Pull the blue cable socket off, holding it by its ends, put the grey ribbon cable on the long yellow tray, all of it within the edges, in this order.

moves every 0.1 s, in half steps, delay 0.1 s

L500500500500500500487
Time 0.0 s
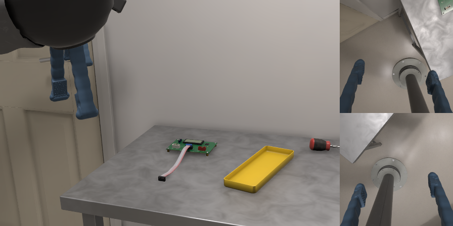C517 R458552429500600500552500414124e478503349 L435554552500600500552500415124e354507567

L509504499500498500500
L522510497501494498474
L549520490504488495500
L578532487504482493487
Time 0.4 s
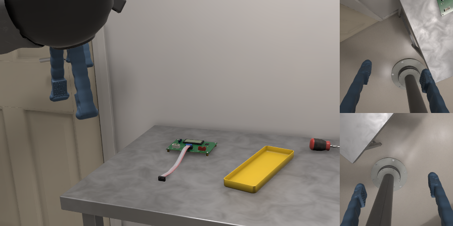C517 R458552429500600500552500414124e478503349 L437555552500600500554500416098e355507566

L603542480507476492500
L618550479507472490486
L625554477510470488500
L627554477510468488487
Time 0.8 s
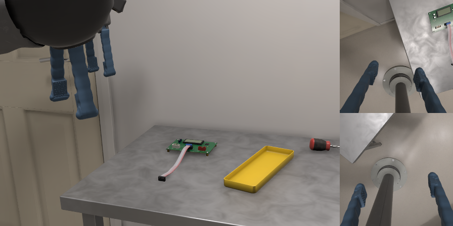C517 R458552429500600500552500414124e478503349 L453562549504600504565500424072e368509564

L629556476510470488500
L629556476510470488486
L627560475512470489500
L625562477512470489487
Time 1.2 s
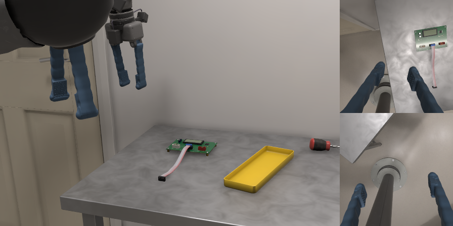C517 R458552429500600500552500414124e478503349 L475572545508599511577501437047e386513556

L622566478514470490500
L618574479512472489500
L607584480511474491500
L594596482511478491500
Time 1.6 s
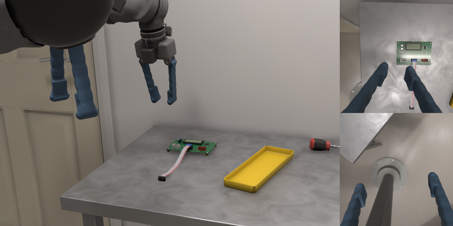C517 R458552429500600500552500414124e478503349 L495583541509598518587501451034e404518542

L576600486511482493500
L558596489508486494500
L540580494506490495500
L527558496
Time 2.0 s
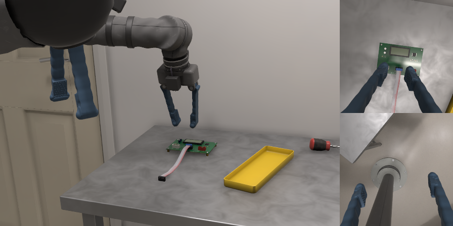C517 R458552429500600500552500414124e478503349 L508599539509597523592501461034e418526525

L515536499503498497500
L508518501
hold
hold
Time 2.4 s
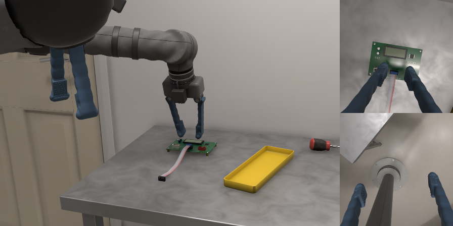C517 R458552429500600500552500414124e478503349 L510605538510596525593500462034e421530517

hold
hold
L497510501500500500489
L494520500
L494528500
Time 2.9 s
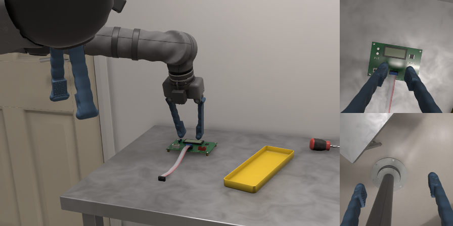C517 R458552429500600500552500414124e478503349 L510606538510596525592500462034e421530518

L496528501
L498524499
L500520500
L500512500
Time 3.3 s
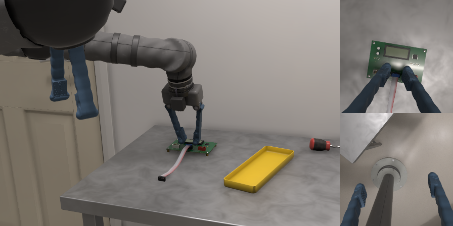C517 R458552429500600500552500414124e478503349 L509611538510596525593500462023e421533517

hold
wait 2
L500500500500500500477
hold
hold
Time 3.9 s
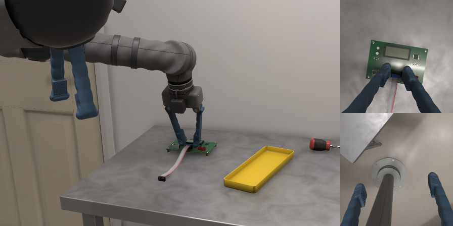C517 R458552429500600500552500414124e478503349 L509612538510596525592500462023e421533517

hold
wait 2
L500494500
L500490500
L500484500
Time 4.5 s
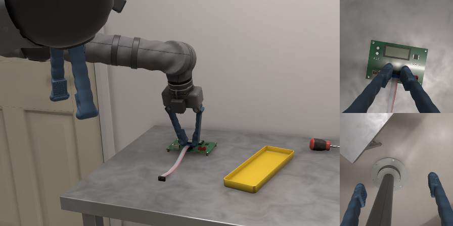C517 R458552429500600500552500414124e478503349 L509612538510596525592500462016e421533517

L500476500
L500460500
L500444500
L499424497
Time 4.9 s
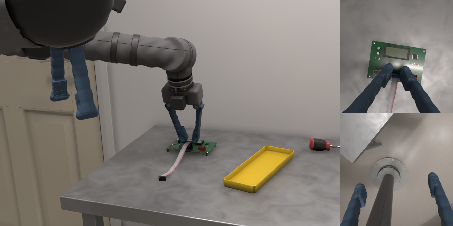C517 R458552429500600500552500414124e478503349 L510608538511596525592500462016e420532518

L498398493
L493382475499504502500e490438532
L485382455501508503500
L477396426502520507500
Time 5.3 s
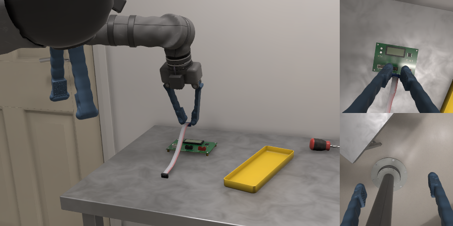C517 R458552429500600500552500414124e478503349 L509593537511596525592499461016e419525523

L471412405503530509500
L470436390504538514500
L471452386504542514500
L476456396503546516500
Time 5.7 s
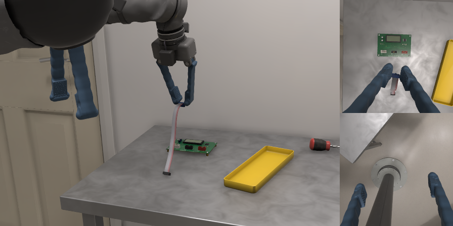C517 R458552429500600500552500414124e478503349 L505577523512596526586504448016e417516528

L485450414504546514500
L496442440504546514500
L506436460505546512500
L515434478505548510500
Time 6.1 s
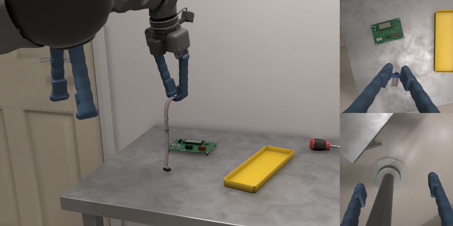C517 R458552429500600500552500414124e478503349 L502569508511596526568511428016e419512525

L523438486504548508500
L530456491505548506500
L536474493505546504500
L541490496506546500500
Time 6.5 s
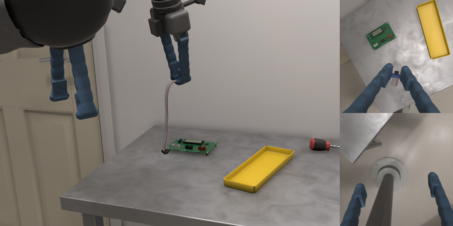C517 R458552429500600500552500414124e478503349 L506558505513596524545516412016e421508521

L545496496507548498500
L547500496508548496500
L549500497508548496500
L549500497508548494500
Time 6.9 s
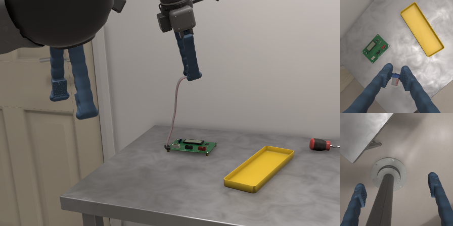C517 R458552429500600500552500414124e478503349 L513557504519595523519520404016e423509517

L549500499510548495500
L547500498511548493500
L545500497513546493500
L542500499513546493500
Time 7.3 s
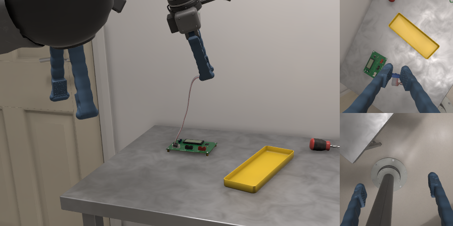C517 R458552429500600500552500414124e478503349 L521557504528594521492524403016e425511514

L540500498514546494500
L540502498514546494500
L540502500515546492500
L537502501517546493500
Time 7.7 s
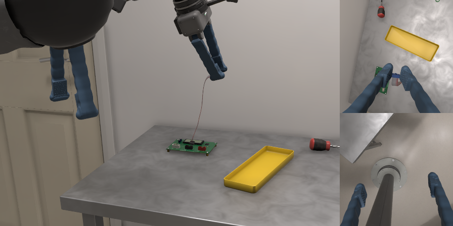C517 R458552429500600500552500414124e478503349 L528557503536591520468532411016e425513512

L537502503517544493500
L535502503519544493500
L535502503519544492500
L534504506521544492500
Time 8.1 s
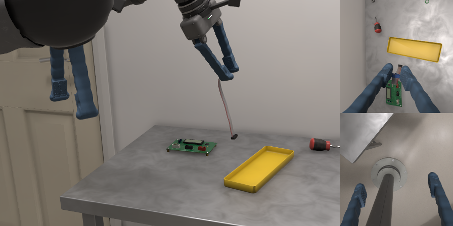C517 R458552429500600500552500414124e478503349 L534557504544588518447542426016e426515512

L535504509521542492500
L535504509521542492500
L535504509523542493500
L534506513524542491500
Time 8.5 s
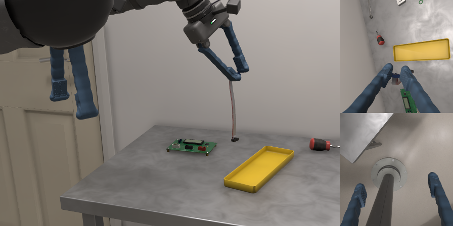C517 R458552429500600500552500414124e478503349 L540558505552584516433552447016e426516512

L534506513526542491500
L533506515526540490500e498506508
L535506515526540490500
L534506517528538490500
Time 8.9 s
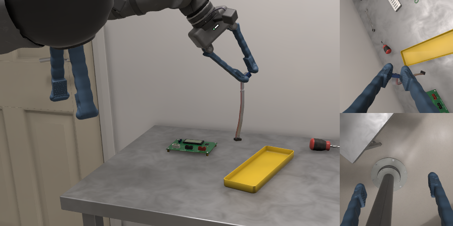C517 R458552429500600500552500414124e478503349 L546559507560579514426561473016e426518512

L536508518528538490500
L534506517530538491500
L534508519530536491500
L530516518530536493500
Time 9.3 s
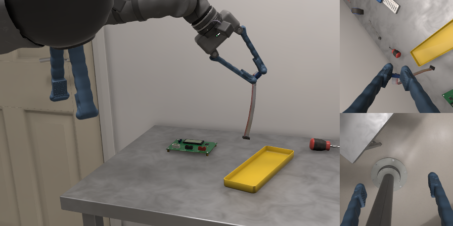C517 R458552429500600500552500414124e478503349 L552560510567574513426567500016e426519511

L526526517532536493500
L520534515533534496500
L515540513530530497500
L510538509526524498500
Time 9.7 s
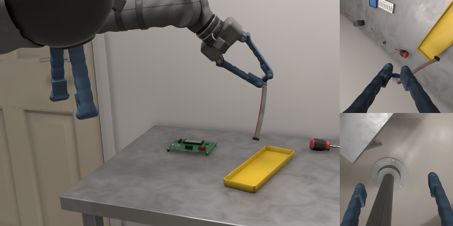C517 R458552429500600500552500414124e478503349 L557564513572569511431567528016e426521509

L506534508517518499500
L503520503511510499500
hold
L500502500
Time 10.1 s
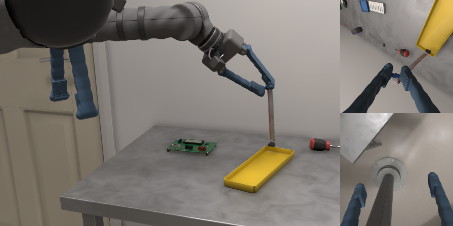C517 R458552429500600500552500414124e478503349 L558570514573567510436563544016e426524508

hold
hold
hold
hold
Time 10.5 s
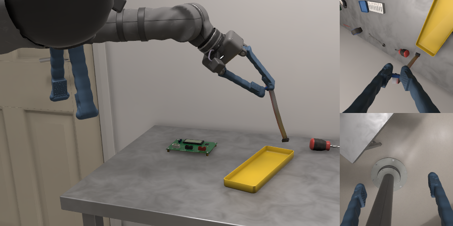C517 R458552429500600500552500414124e478503349 L558570514573567511436563545016e426524508

hold
hold
hold
hold
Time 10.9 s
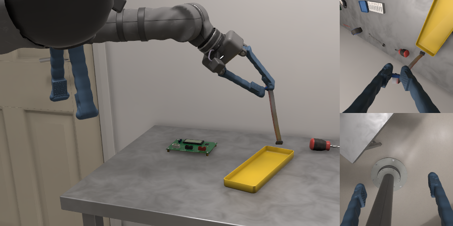C517 R458552429500600500552500414124e478503349 L558570514573567511436563544016e426524508

hold
hold
hold
hold
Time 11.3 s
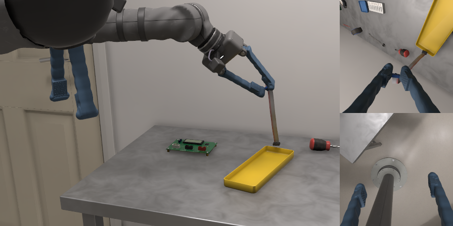C517 R458552429500600500552500414124e478503349 L558570514573567511436563544016e426524508

hold
hold
hold
hold
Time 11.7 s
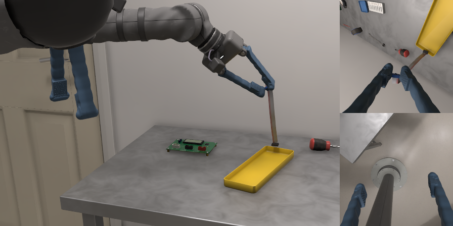C517 R458552429500600500552500414124e478503349 L558570514573567511436563544016e426524508

hold
hold
hold
hold
